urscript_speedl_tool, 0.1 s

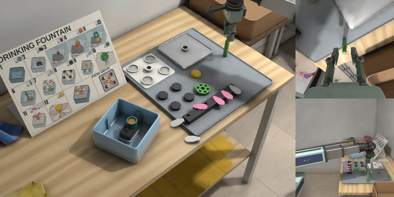R 328 990 1298, 0 100 0, -18 0 98, 35. Base. Camera 1109, 0 72 69, 100 0 0

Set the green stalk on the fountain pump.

speedl(in_tool([0.001, 0.002, 0.085, 0.00, 0.00, 0.00]), a=5)
rq_move(162)
set_base([0.000, 0.000, 0.00])
